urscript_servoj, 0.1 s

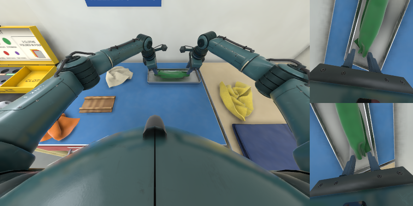R joints 76 29 -76 60 71 -72 -59, 657 -213 866, 30 9 -95, 95 -3 30, 36. L joints 79 3 -82 42 78 -63 -49, 661 -6 862, 30 -27 -92, -95 -7 -29, 36. Torso joints 357. Base. Head 0 54. Camera 102 0 1275, 58 0 -81, 0 -100 0
servoj([1.3255, 0.5014, -1.3237, 1.0421, 1.2450, -1.2625, -1.0263]) # right
rq_move(171) # right
servoj([1.3733, 0.0450, -1.4261, 0.7361, 1.3601, -1.1042, -0.8584]) # left
rq_move(171) # left
set_torso([0.357])
set_base([0.000, 0.000, 0.0000])
set_head([0.0000, 0.9485])

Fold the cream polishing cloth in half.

servoj([1.3525, 0.5601, -1.3210, 1.1234, 1.2656, -1.3040, -1.0074]) # right
servoj([1.4132, 0.1204, -1.4654, 0.8579, 1.3986, -1.1234, -0.8044]) # left
